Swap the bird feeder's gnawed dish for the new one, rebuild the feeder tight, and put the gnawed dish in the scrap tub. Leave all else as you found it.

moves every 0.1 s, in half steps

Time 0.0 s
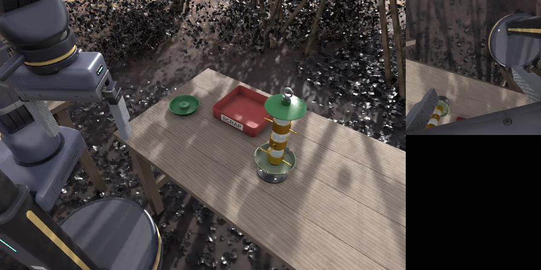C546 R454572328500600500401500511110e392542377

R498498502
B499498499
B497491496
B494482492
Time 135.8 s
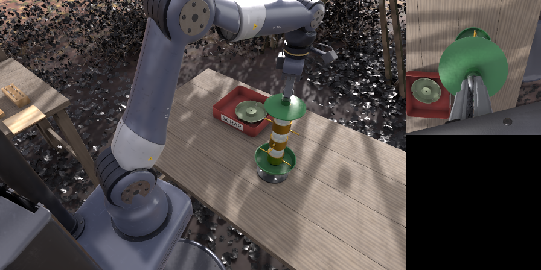C546 R558624414500600500456500410005e491541369

R500500498500620500500
R500500498500616500500
R500500498500618500500
R500500498500618500500
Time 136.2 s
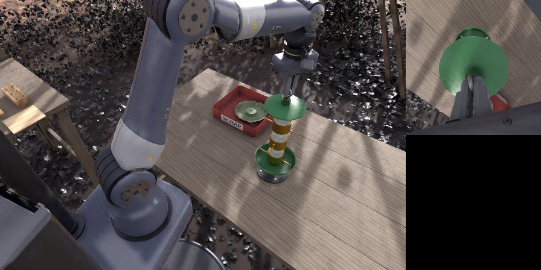C546 R558624414500600501402500478005e490541369

R500500498498618500500
R500500498498618500500
R500500498498616500500
R500500498498618500500
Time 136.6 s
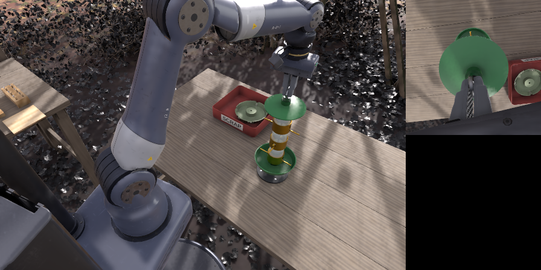C546 R558624414501600500422500562005e490541369

R500500498500616500500
R500500498500618500500
R500500498500618502500
R500500498500618502500
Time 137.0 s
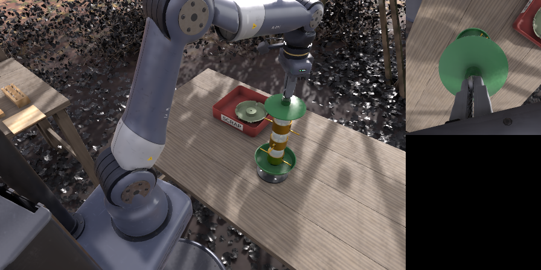C546 R558624414501600500499500600005e490541369

R500500498500618500500
R500500498500618502500
R500500498500618502500
R500500498500616500500
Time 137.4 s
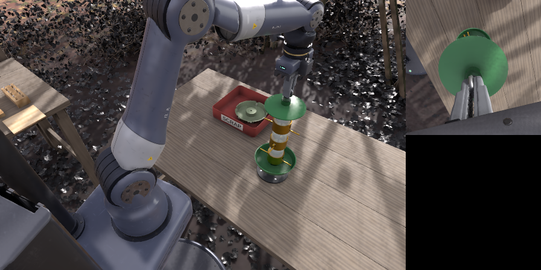C546 R558624414500600500577500564005e491541369

R500500498500616500500
R500500498500618500500
R500500498500618500500
R500500498500616500500
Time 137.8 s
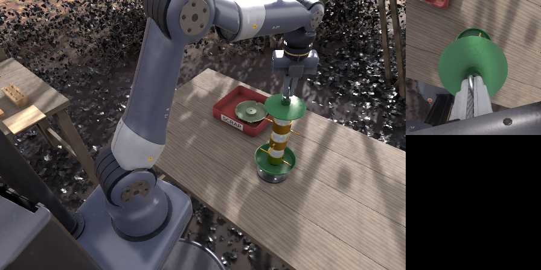C546 R558624414500600500598500481005e491541369

R500500498500610500500
R500500498500568500500
R500500498500524500500
hold
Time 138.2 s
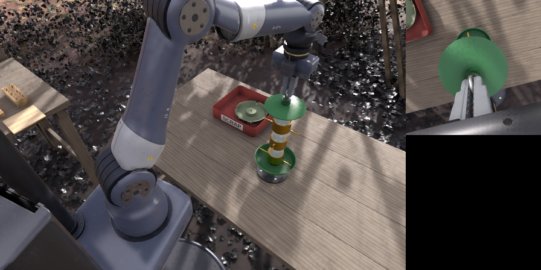C546 R558624414500600500575500434005e491541369

hold
R500500498500500500515
hold
hold
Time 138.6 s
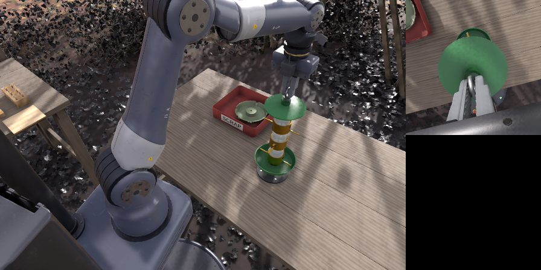C546 R558625414500600500575500434014e491541369

R498498500
R498498500500492500522
R498498500500450500500
R498498498500406500500
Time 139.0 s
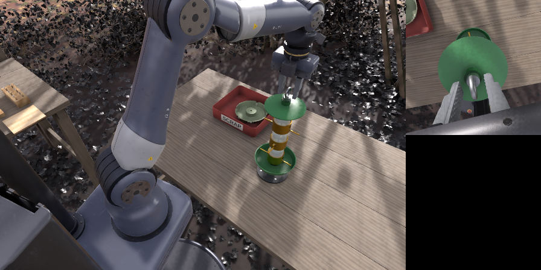C546 R558625414500600500584500446038e491541369

R498498498500386500500
R500500498500384500500
R500500500500382502500
R500500500500382502500
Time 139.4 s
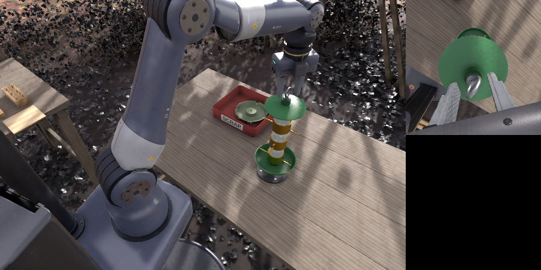C546 R558625414500600499595500530042e491541370

R498498498502384500500
R498498498502384500500
R500498498500382500500
R500500500500382500500
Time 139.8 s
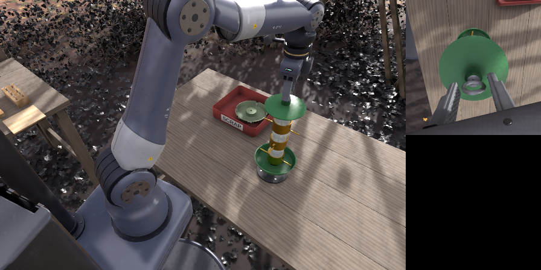C546 R558624414500600500537500593042e491541369

R498500500500384500500
R498498498500384500500
R500498498500382500500
R500500498500382500500
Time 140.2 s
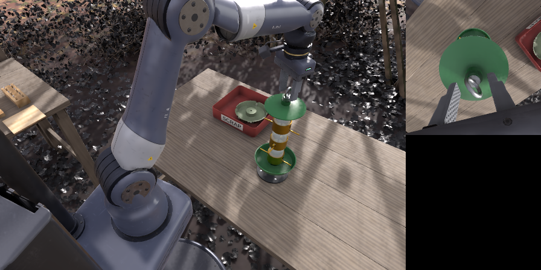C546 R558624414500600500451501587042e490541369

R500500500500384500500
R498498500500384500500
R498498498500384500500
R498500498500384500500
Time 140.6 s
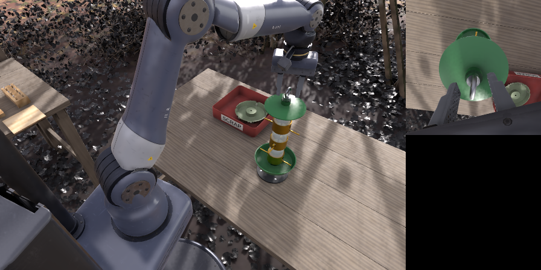C546 R558624414501600500401501517042e490541369

R500500498500382500500
R500498500500384500500
R500498500500382500500
R498500498500382502500
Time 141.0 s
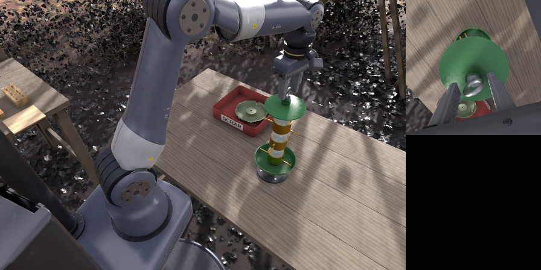C546 R558624414500600500425500434042e490541369

R498500498500382502500
R500498498502384500500
R500498498502382500500
R498498498500390500460
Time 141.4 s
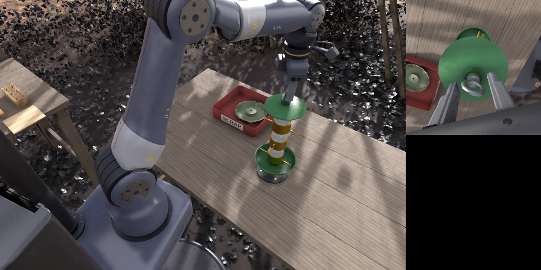C546 R558624414499600500503500400042e491541369

R498500500500430500460
R498500500500476500464
hold
R500498498
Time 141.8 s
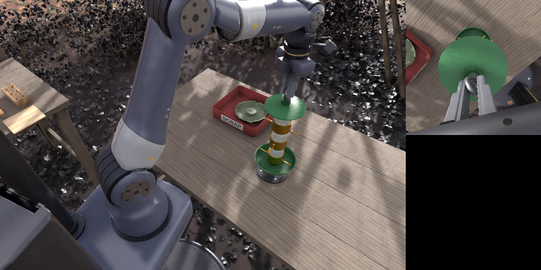C546 R558625414499600500534500406009e491541370

hold
hold
hold
R500498498500508500500
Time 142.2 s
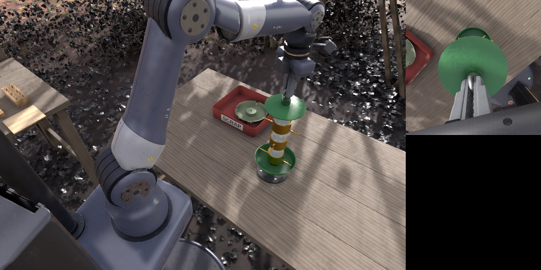C546 R558625414499600500532500405005e491541369

R500498498500548500500
R500498498500592498500
R500498498500612498500
R500498498500618498500
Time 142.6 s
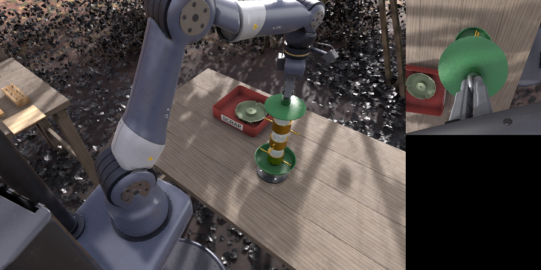C546 R558625414499600500466500406005e491541369

R500498498500618498500
R500498498500618500500
R500498498498616500500
R500498498498618500500
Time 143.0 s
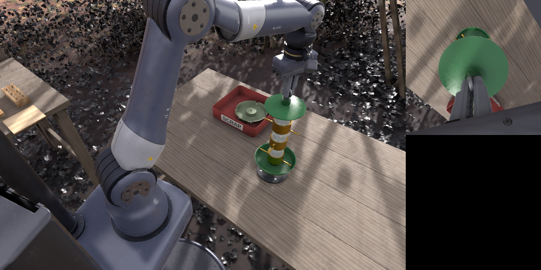C546 R558625414500600501405500468005e491541369

R500498498498618500500
R500498498498616500500
R500498498498616500500
R500498498498616500500
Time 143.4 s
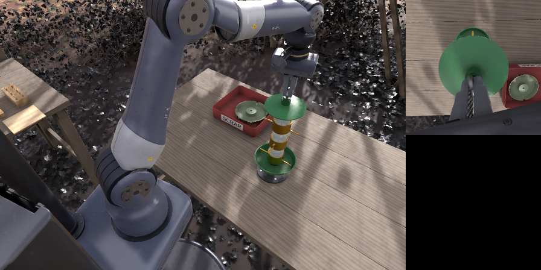C546 R558625414501600501415500553005e490541369

R500498498498618500500
R500498498498618502500
R498498498498618502500
R498498498500618502500
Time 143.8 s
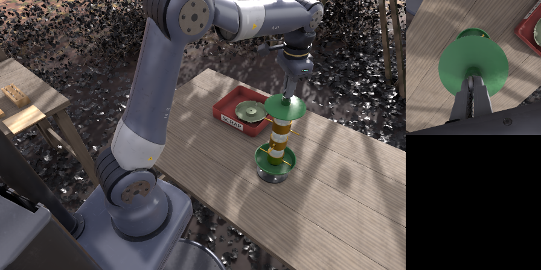C546 R558625414501600500487500599005e490541369

R498498498500618500500
R498498498500620500500
R498498498500618502500
R498498498500618502500
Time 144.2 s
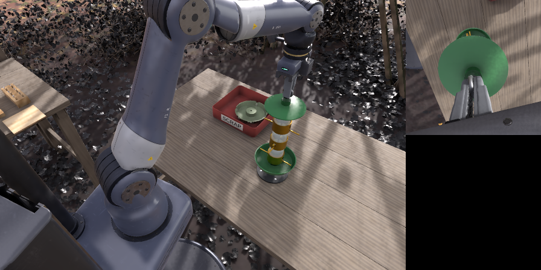C546 R558625414500600500570500572005e491541369

R500498498500616500500
R500498498500616500500
R500498498500618500500
R500498498500618500500
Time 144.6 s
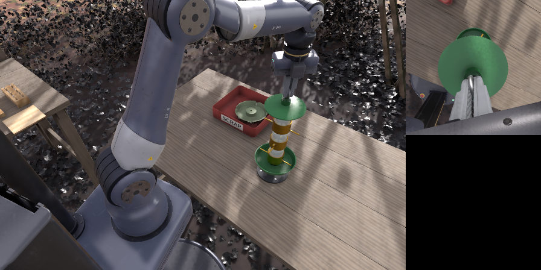C546 R558625414500600500600500491005e491541369

R500498498500618500500
R500498498500608500500
R500498498500568500500
R500498498500524500500
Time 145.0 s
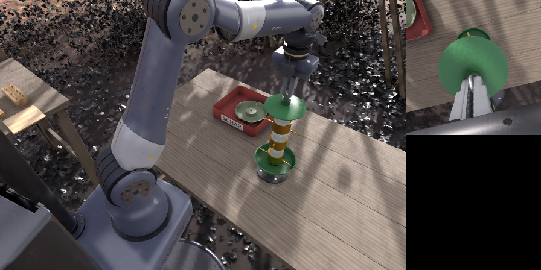C546 R558625414500600500575500434005e491541369

hold
hold
R500498498500500500515
hold
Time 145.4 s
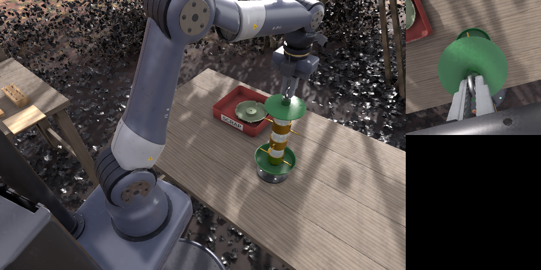C546 R558625414500600500575500434014e491541369

hold
R498500500
R498500500500474500522
R498500500500428500500
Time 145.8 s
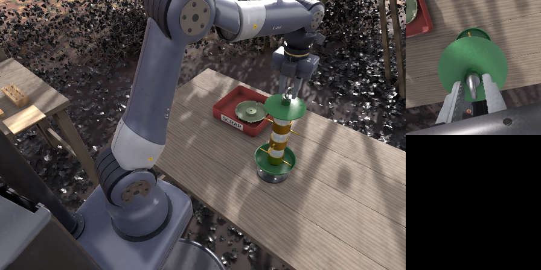C546 R558625414500600500584500446033e491541369

R498500498500396500500
R498498498500384500500
R500498498500384500500
R500498500500384500500
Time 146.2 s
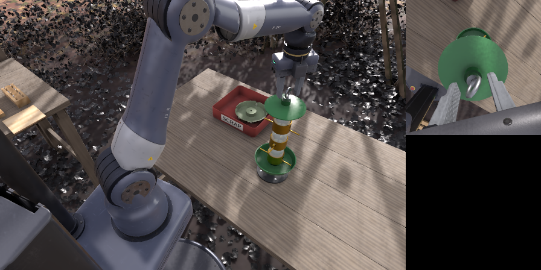C546 R558625414500600500596500529042e491541369

R500500500500382502500
R498500498500384502500
R498498498502386500500
R498498498502386500500
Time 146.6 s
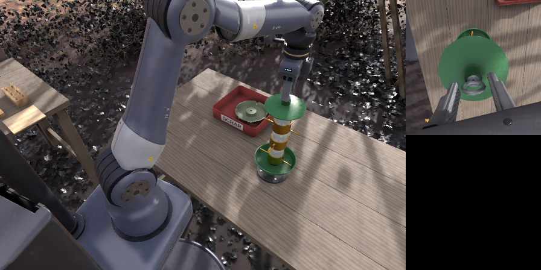C546 R558625414500600500539500592042e491541369

R500500498500384500500
R500500500500384500500
R500498500500410500460
R498498498500456500460
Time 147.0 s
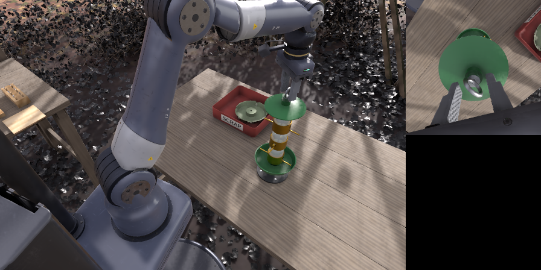C546 R558625414500600500468500595033e491541369

R498498498500490500462
R500498498500500500500
R500500500
hold
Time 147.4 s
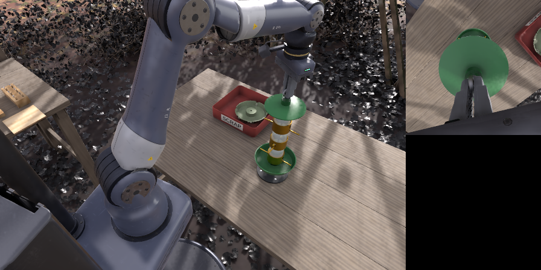C546 R558625414500600500466500594005e491541369

hold
hold
R500500498500522500500
R500500498500560500500
R500500498500586500500
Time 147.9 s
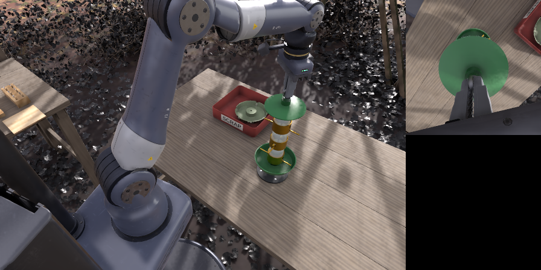C546 R558625414500600500487500599005e491541369

R500500498500594500500
R500500498500594500500
R500500498498596500500
R500500498498590500500
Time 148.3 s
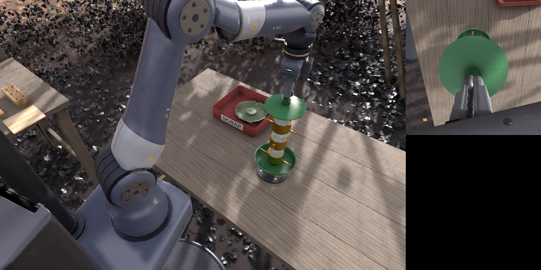C546 R558625414500600500554500584005e491541369

R500500498500578500500
R500500498500568500500
R500500498498566500500
R500500498498552500500
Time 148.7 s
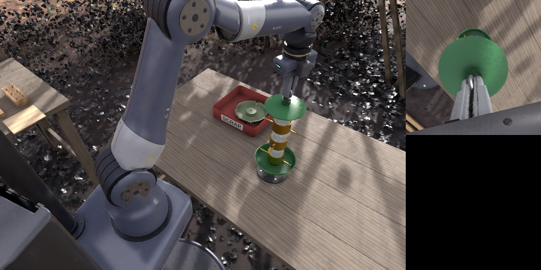C546 R558625414500600500590500544005e491541369

R500500498498528500500
hold
hold
R498500498500504500528
